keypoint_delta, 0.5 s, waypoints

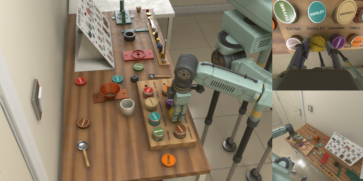R 163 882 798, -2 99 12, -14 -12 98, 50. Base. Camera 1817, 1 70 72, 100 -1 0

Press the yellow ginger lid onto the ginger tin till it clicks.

R498504515502493482505509464 B500500500
